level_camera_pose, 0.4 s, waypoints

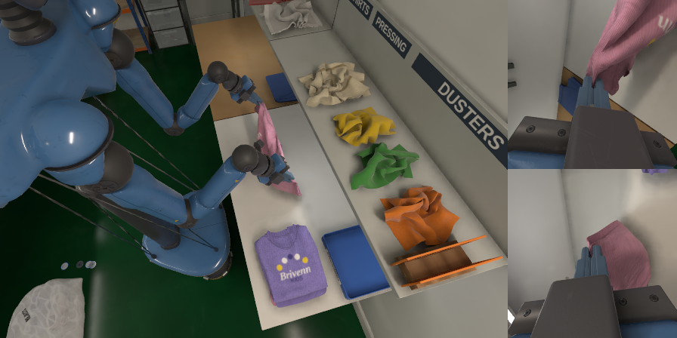R 97 736 406, 62 77 15, -70 63 -34, 4. L -5 734 773, 63 76 15, -72 64 -26, 4. Base. Camera 1002, -3 86 51, 100 3 0
R524684351562577515430563466004 L499684443563576515428564474004 B500500500

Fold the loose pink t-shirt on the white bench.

R524684351562577515430563466005 L499684443563576515428564474000 B488502500
